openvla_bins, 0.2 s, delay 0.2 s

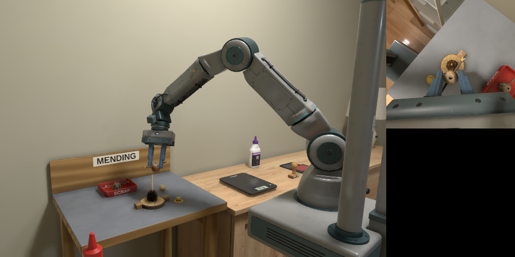R -134 128 1067, -10 97 -23, -98 -5 18, 30. Base. Camera 462, 1 -98 -18

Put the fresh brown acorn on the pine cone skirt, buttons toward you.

125 129 119 128 128 128 55 128 128 128
